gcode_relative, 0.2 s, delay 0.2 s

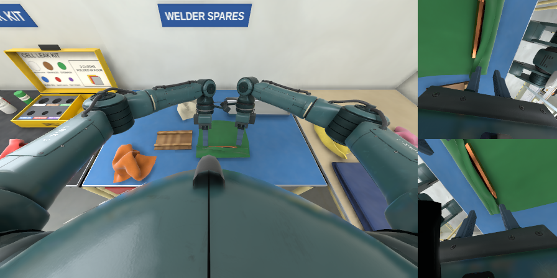R 443 -130 874, -44 3 -90, 86 -30 -42, 52. L 434 13 870, -51 0 -86, -86 1 51, 27. Base. Head 0 54. Camera 102 0 1349, 58 0 -81, 0 -100 0

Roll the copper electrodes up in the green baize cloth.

T1 G91 G1 X-3.4 Y4.1 Z0.8 A-2.6 B-3.3 C-6.0 S62.4
T2 G91 G1 X1.1 Y2.9 Z3.5 A0.1 B-3.1 C-0.1 S30.3
